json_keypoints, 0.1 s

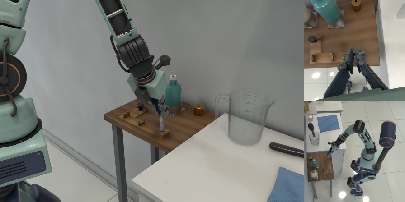R 468 49 94, 43 27 -86, 52 -86 -1, 7. Camera 74 -689 558, 39 80 -45, 90 -45 -2
{"arm": {"points": [416.8, 16.9, 197.0, 461.5, 60.3, 93.6, 475.3, 37.6, 93.5]}}

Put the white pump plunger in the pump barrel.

{"arm": {"points": [418.1, 18.5, 230.3, 464.2, 59.6, 126.9, 474.7, 42.6, 126.7]}}
